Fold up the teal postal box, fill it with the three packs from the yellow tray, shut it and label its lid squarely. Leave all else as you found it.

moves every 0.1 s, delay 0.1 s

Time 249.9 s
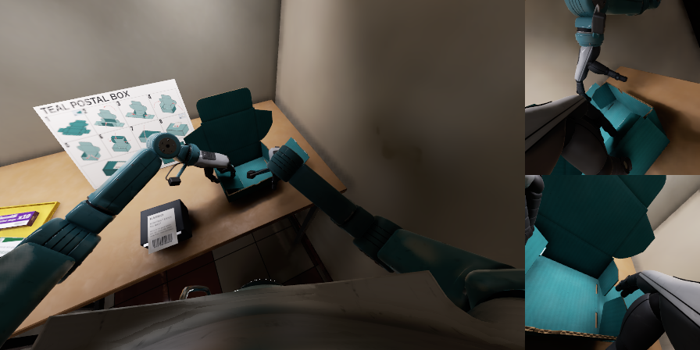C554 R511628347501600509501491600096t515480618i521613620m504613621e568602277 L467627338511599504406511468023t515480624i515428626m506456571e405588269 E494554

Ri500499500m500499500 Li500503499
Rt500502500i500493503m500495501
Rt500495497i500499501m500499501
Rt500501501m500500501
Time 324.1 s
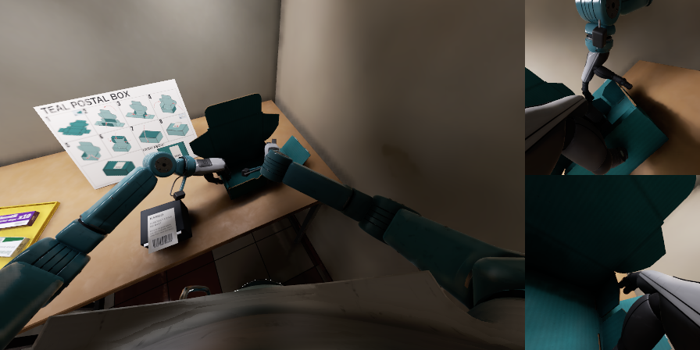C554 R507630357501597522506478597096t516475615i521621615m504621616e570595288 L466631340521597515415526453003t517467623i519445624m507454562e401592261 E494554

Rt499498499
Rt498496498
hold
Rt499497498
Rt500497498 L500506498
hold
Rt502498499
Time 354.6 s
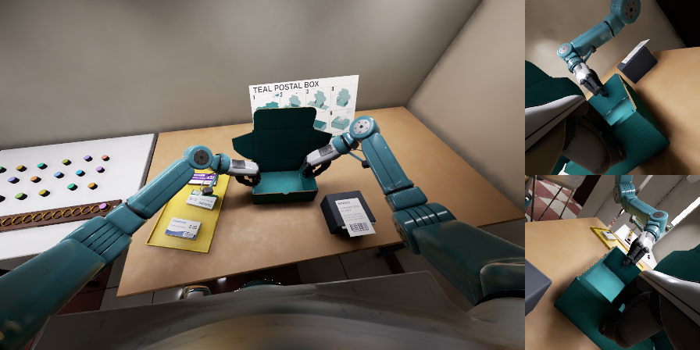C554 R544630344491600499401491491001t515536623i517561623m506544566e587594283 L493632336525596509405526481000t514467623i517449624m507454561e417593272 E494554

Rt506528487i502485494
R496502499499500502500t506529486i502484494
R498501499499500504500i502483493
R500501499499500505500t507530485m500500499
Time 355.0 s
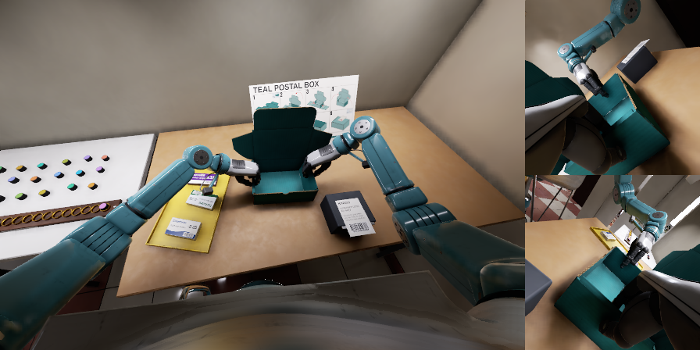C554 R544630344489599499401489491001t515537623i516561623m506544565e587594282 L493632336525596509405526481000t514467623i517449624m507454561e417593272 E494554

R501502499499500505500t507531484i503481492
R501502499499500505500
R501502500499500506500i504478491
R501502500499500505500t508530484i505477490m500500499
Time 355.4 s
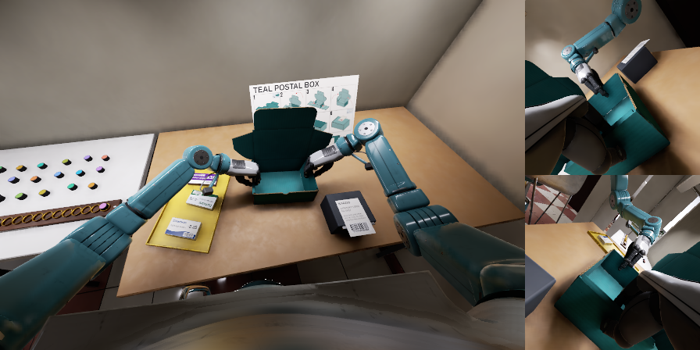C554 R545630343481598498402481491000t515539622i516562624m506545564e588594282 L493632336525596509405526481000t514466623i517449624m507454561e417593272 E494554

R500502500499500503500t508531483i505476489
Ri501473487
Ri495472485
Rt505531483i504474488
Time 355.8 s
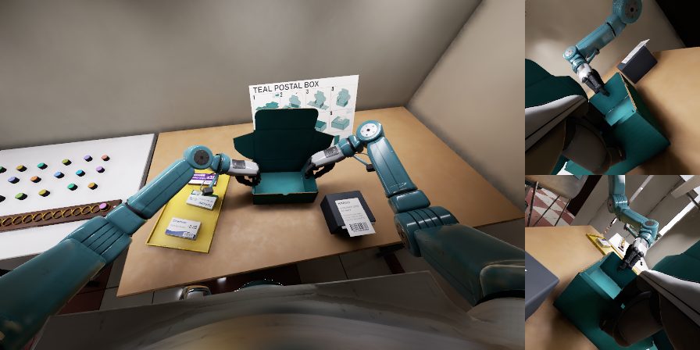C554 R545630343480598497402480491000t517540622i517562624m506545563e588594282 L493632336525596509405526481000t513466623i517449624m507454562e417593272 E494554

hold
R498501502500500501500
R498501503
hold
Rt505527486i504478490m500501499
R499501502500501505500t504520491i503485494
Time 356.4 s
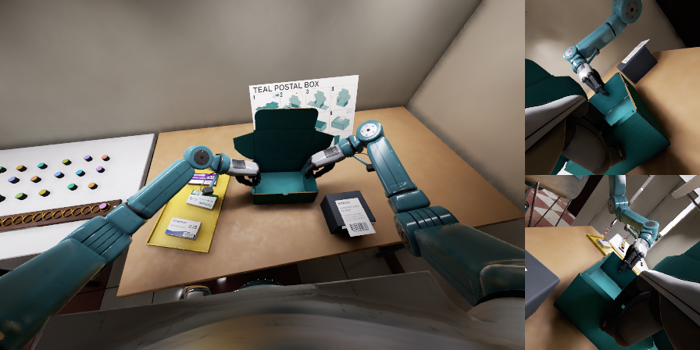C554 R545630343480598497403479491000t517540622i516562624m506545563e588594282 L493632336525596509405526481000t513466623i517449624m507454562e417593272 E494554

R500501502499501509500t504515494i502490496
R500502502499500511500t503512496i501493498
R500502502499500512500t503509497i500494498
R501503501499500513500t502507498i500496499
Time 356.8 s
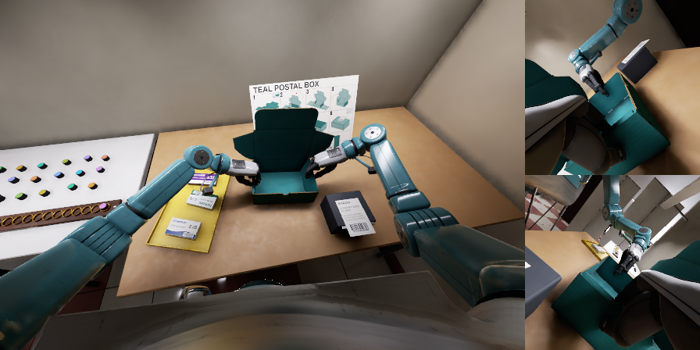C554 R546630343464593496407464491001t517539622i515564624m506545562e588595281 L493632336525596509405526481000t514466623i517449624m507454562e417593272 E494554

R501504501499500512500t502506498i500497499
R500507501499500507500t502505499
R499510501t502504499i501497499
R498513501
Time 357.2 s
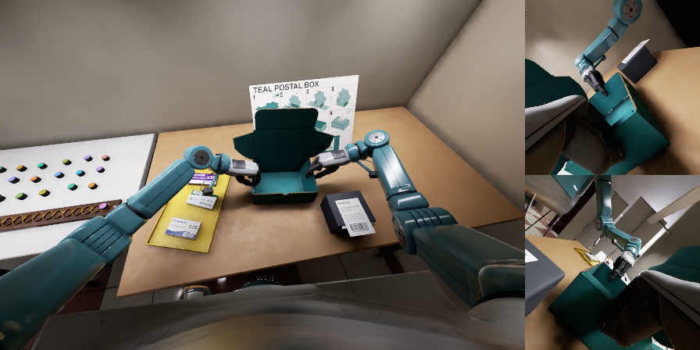C554 R546631343456590496411456491002t517539622i515566624m506546562e587594282 L493632336525596509405526481000t513466623i517449624m507454562e418593272 E494554

R498516501t502503499
R498517501t499503499i501495499
R498518500
Ri500496499
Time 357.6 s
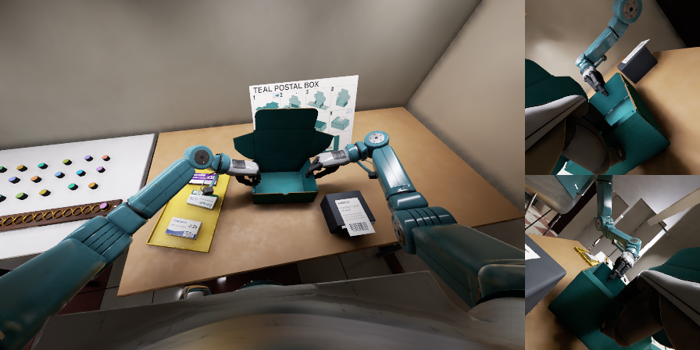C554 R546631344455589498411455490002t518539622i516565624m506547562e587594283 L493632337525596509406526480000t513466623i517449624m507454562e418593273 E494554

R498518500t498502500
hold
hold
hold
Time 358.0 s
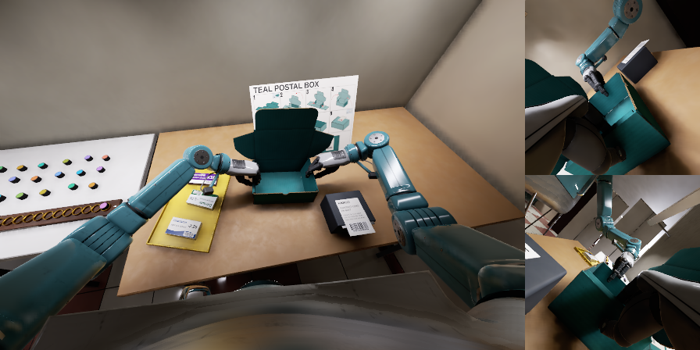C554 R546631344455589498411455490003t517538622i516565624m506547562e587595283 L493632337525596509406526480000t513466623i517449624m507454562e418593273 E494554

hold
hold
hold
hold
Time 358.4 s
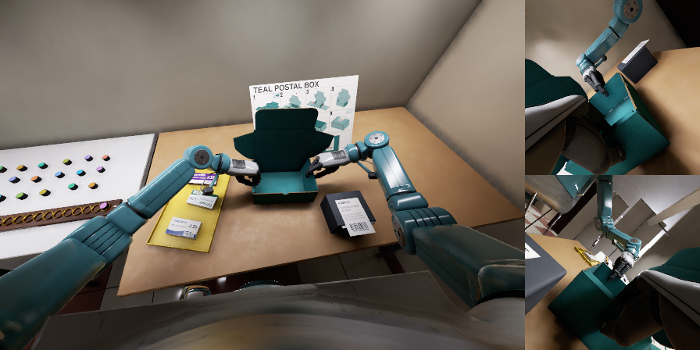C554 R546631344455589498411455490003t517538623i516565624m506547562e587595283 L493632337525596509406526480000t513466623i517449624m507454562e418593273 E494554

hold
R498518500497501495500t499509497i501492498m500498501
R497518500497501491500t500512496i502489497
R497518500498500489500t500514495i502487496
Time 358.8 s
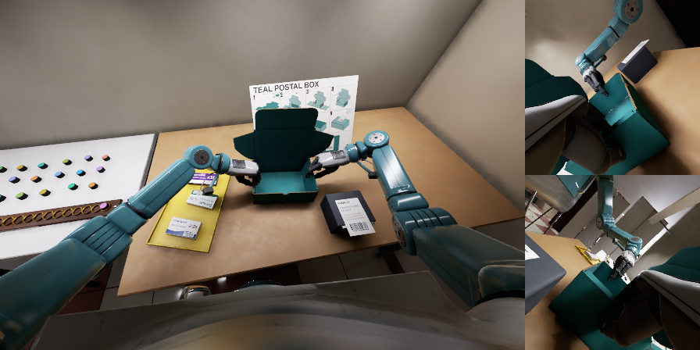C554 R546631344460592498409460491000t517539622i516561623m506547562e587595282 L493632337525596509406526480000t513466623i517449624m507454562e418593273 E494554

R497518500498500489500
R497517500498501490500
R496516500498501490500
R497517500497500491500
